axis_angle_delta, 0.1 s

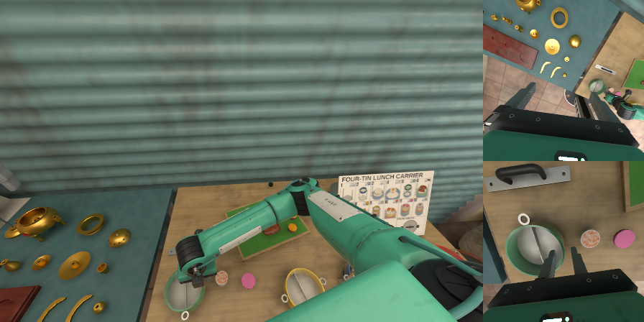R 378 28 77, 1 0 -100, -11 -99 0, 30. L 548 404 501, 0 0 -100, 0 -100 0, 110. Base. Head -20 40. Camera 135 -27 788, 72 -26 -65, -34 -94 0

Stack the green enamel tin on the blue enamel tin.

right position: 0.0 0.0 -0.3; rotation: -0.11 0.11 0.99 0.5
left position: 0.0 0.0 0.0
base: 0.0 0.0 0.0
head: 0.1 0.0
